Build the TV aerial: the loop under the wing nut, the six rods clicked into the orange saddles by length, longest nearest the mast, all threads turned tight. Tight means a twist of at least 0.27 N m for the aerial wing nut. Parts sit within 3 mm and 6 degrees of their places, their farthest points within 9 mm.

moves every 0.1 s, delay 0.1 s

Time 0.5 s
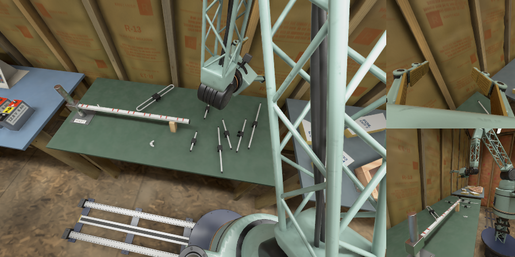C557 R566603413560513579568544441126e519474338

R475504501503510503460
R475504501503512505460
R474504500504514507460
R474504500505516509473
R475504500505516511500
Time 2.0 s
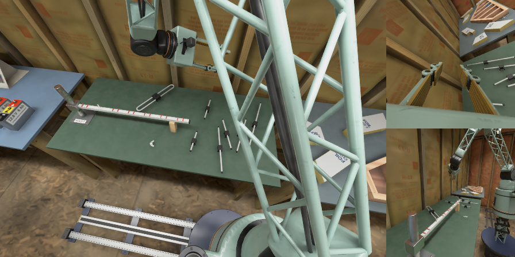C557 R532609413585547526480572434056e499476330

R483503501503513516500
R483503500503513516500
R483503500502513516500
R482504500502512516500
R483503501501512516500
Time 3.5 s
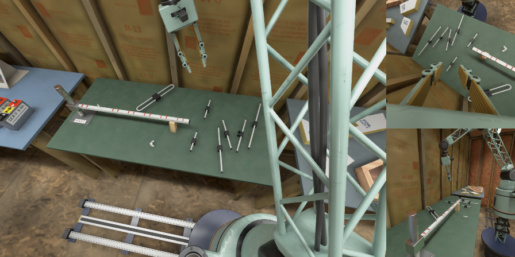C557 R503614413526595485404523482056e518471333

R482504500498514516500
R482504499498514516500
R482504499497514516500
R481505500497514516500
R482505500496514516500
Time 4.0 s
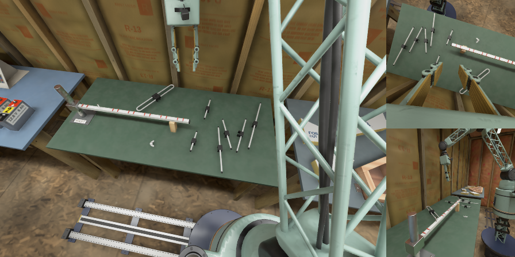C557 R492616413497598479400498506056e526471336

R481505499496515515500
R481506500496515515500
R481507500496515515500
R483507500495515515500
R483509501495516514500
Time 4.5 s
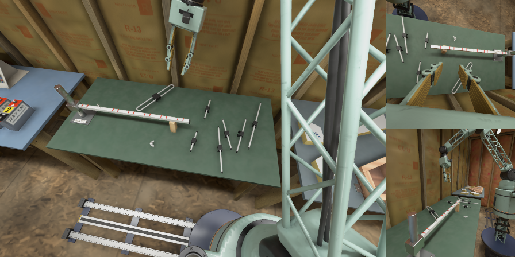C557 R482618414467592477408476532056e532473340

R484511503494516513500
R485512503494516513500
R486513504494516512500
R487514504493516512500
R487515504493517511500
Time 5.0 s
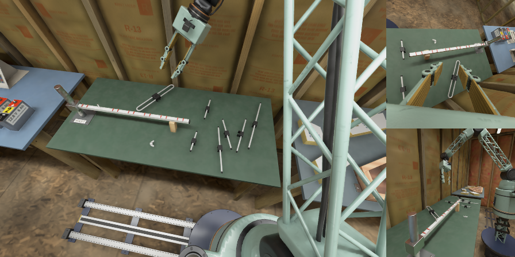C557 R473624416444580480428464559056e537477347

R489516506493517511500
R489516505493517510500
R489517506493517509500
R489518505493518508500
R490518505493518508500
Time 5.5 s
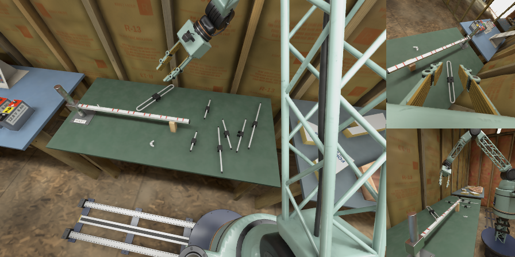C557 R467632420427568490455463581056e539483353

R490518507493518508500
R490518507493518507500
R490519507493518506500
R490519507493518505500
R490520507493518504500
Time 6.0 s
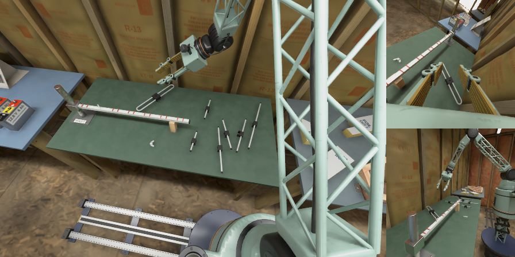C557 R461641424419559507487471595056e538490359

R492516505494514503500
R496508502
R500502500500502500500
hold
hold
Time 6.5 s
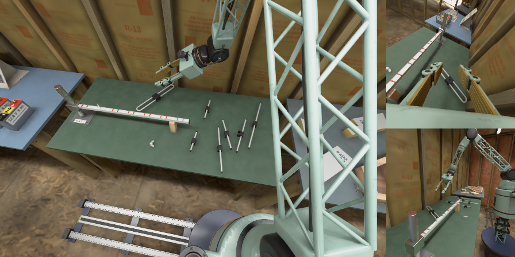C557 R459645426419557514500476597056e536492361

R499502500499501500500
R495508503497508501500
R491516507495514502500
R488522508493518503500
R489524509493519502500
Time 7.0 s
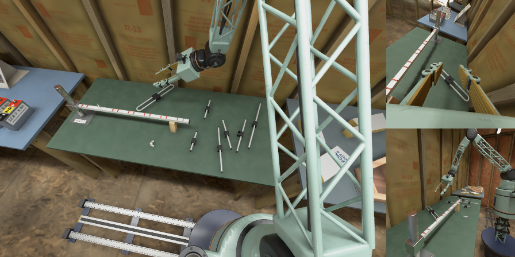C557 R456650428420556523516483597056e532495362

R489524509494520501500
R490524509494520500500
R490526509494520500500
R491527509494520499500
R490527509495520499500
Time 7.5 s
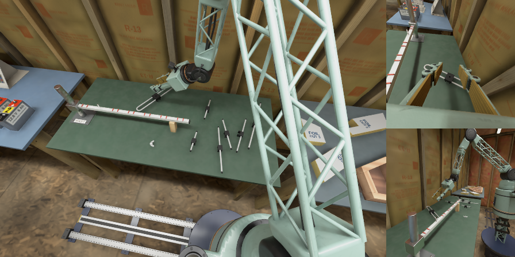C557 R451663433430559541547495588056e520501364

R491527508495518498500
R493526507496515498500
R493524506497512498500
R493525506498509498500
R493525506498506499500
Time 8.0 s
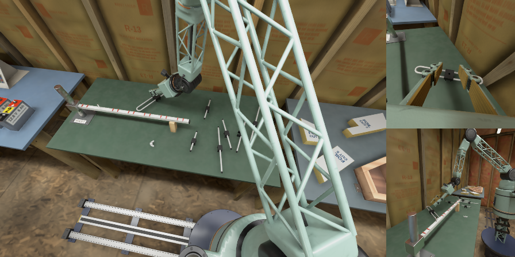C557 R447676437442563551566500575056e507508365

R495520505
R496515503
R498508502
hold
hold
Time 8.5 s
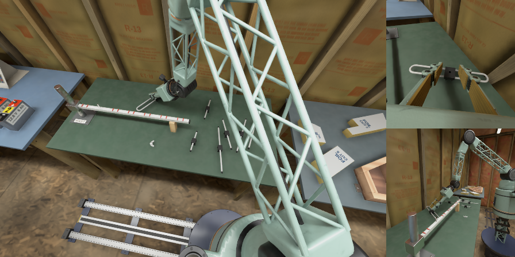C557 R445683438444564552568500573056e503514368

hold
R498506501500500499500
R497512502
R496516504
R497514504
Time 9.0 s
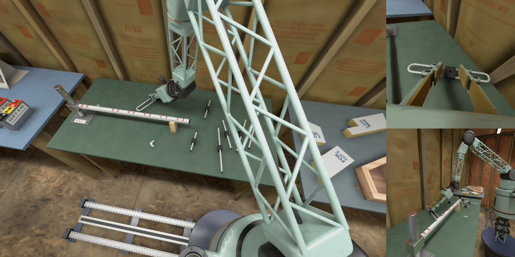C557 R444687439444564552568500573056e502517369

R497511502
R498508501
R499504501
R500501501
hold
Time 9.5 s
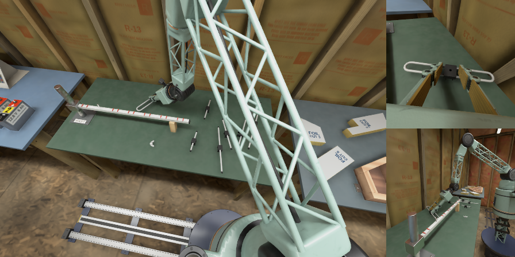C557 R443691440444564552568500573056e501521371

R500499500500500500460
R500500500500500500460
R500501500500500500460
R500501500500500500460
hold
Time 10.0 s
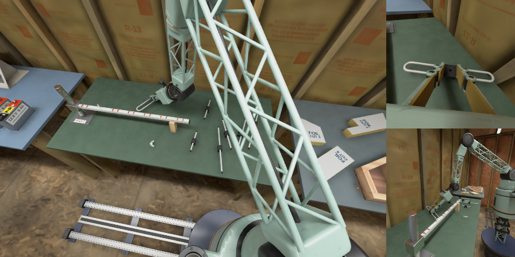C557 R443690440444564552568500573039e501521371

hold
R500493500
R499485500
R497472498
R493464495
R486458489
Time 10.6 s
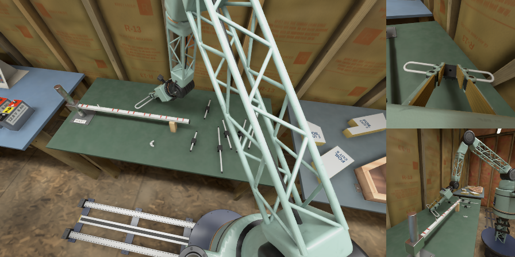C557 R442681439444564552568500573039e502513366

R480456485
R478461484500498499500
R478465484500496500500
R475468482500493501500
R470468480500490501500
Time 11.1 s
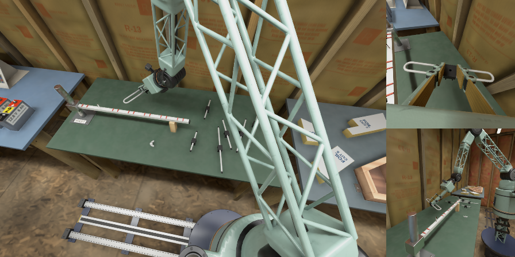C557 R431661431442565550565499576039e499496352

R463470477499487500500
R458475476499486500500
R455482475499486501500
R453487474500486501500
R452492473500486501500
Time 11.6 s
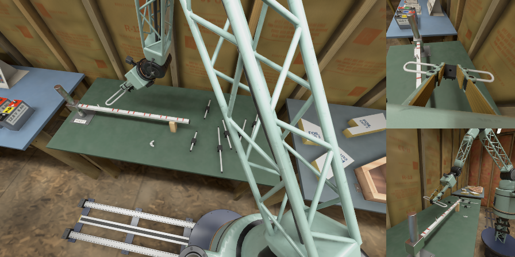C557 R410650418434566536547499588039e494489342

R451495472500486501500
R452499472499486501500
R452501472499486502500
R456505474499487502500
R460508476500488501500
